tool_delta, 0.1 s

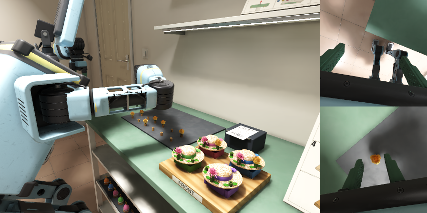R -109 322 1049, -8 94 34, 98 1 20, 42. L -453 202 1072, 0 100 0, 73 0 -69, 110. Base. Camera 407, 0 31 95, 100 0 0

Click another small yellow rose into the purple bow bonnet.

R496500513500501500500 L500500500 B500500500
